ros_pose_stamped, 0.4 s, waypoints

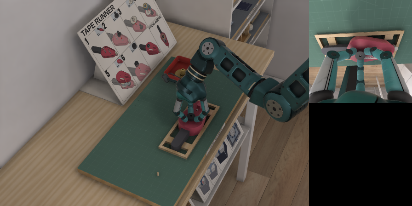R 497 30 74, 0 0 -100, -29 -96 1, 22, tips 0 -20 152, 16 9 152, -17 10 152. Camera -172 821 1098, 53 -50 -68, -71 -70 -3
pose: {position: {x: 0.4973, y: 0.0297, z: 0.0744}, orientation: {x: 0.989, y: -0.148, z: -0.002, w: 0.002}}
gripper: {position: 0.0223}
thumb: {thumb_x: 0.0000, thumb_y: -0.0198, thumb_z: 0.1522}
index: {index_x: 0.0161, index_y: 0.0093, index_z: 0.1520}
middle: {middle_x: -0.0173, middle_y: 0.0100, middle_z: 0.1522}

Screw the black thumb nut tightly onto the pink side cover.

pose: {position: {x: 0.4972, y: 0.0311, z: 0.0748}, orientation: {x: 0.830, y: -0.558, z: -0.002, w: 0.000}}
gripper: {position: 0.0075}
thumb: {thumb_x: 0.0000, thumb_y: -0.0101, thumb_z: 0.1482}
index: {index_x: 0.0046, index_y: 0.0023, index_z: 0.1461}
middle: {middle_x: -0.0048, middle_y: 0.0030, middle_z: 0.1462}
